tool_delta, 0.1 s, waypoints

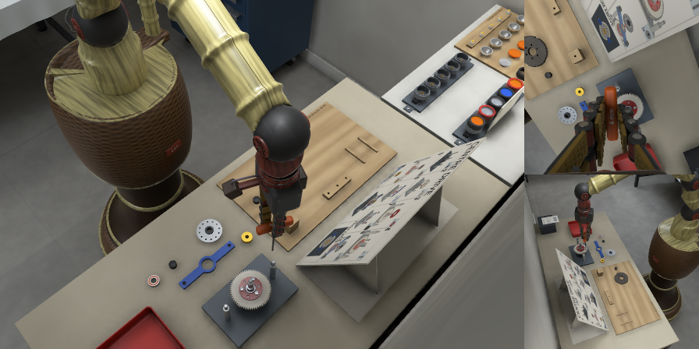R 34 792 422, 0 100 0, 34 0 -94, 14. Base. Camera 1039, 1 83 56, 100 -1 0

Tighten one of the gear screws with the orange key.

R447556502500499417486 B500499500
